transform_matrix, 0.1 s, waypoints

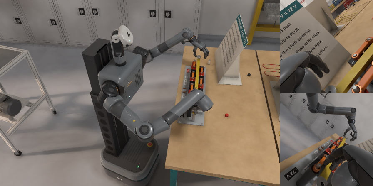R 505 78 134, -8 17 -98, -44 88 19, 68, tips 17 3 124, 27 90 125, 6 87 125, -13 40 66. L 381 623 135, 18 -2 -98, -98 5 -18, 62, tips 17 -7 123, 27 -85 124, 6 -87 125, -13 -40 67. Base. Camera 730 -947 1229, -37 63 -68, 89 45 -7
right matrix: -0.894 -0.440 -0.085 0.505 -0.448 0.878 0.168 0.078 0.000 0.188 -0.982 0.134; gripper: 0.068; thumb: 0.017 0.003 0.124; index: 0.027 0.090 0.125; middle: 0.006 0.087 0.125; ring: -0.013 0.040 0.066
left matrix: -0.048 -0.982 0.183 0.381 -0.999 0.046 -0.016 0.623 0.007 -0.183 -0.983 0.135; gripper: 0.062; thumb: 0.017 -0.007 0.123; index: 0.027 -0.085 0.124; middle: 0.006 -0.087 0.125; ring: -0.013 -0.040 0.067
base: 0.000 0.000 0.000

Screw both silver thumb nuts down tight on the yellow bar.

right matrix: -0.873 -0.481 -0.085 0.506 -0.488 0.862 0.140 0.076 0.005 0.164 -0.986 0.134; gripper: 0.064; thumb: 0.017 0.006 0.124; index: 0.028 0.087 0.125; middle: 0.006 0.083 0.125; ring: -0.013 0.040 0.067
left matrix: -0.002 -0.987 0.162 0.378 -1.000 0.002 -0.002 0.623 0.002 -0.162 -0.987 0.134; gripper: 0.055; thumb: 0.017 -0.012 0.123; index: 0.026 -0.080 0.124; middle: 0.006 -0.083 0.125
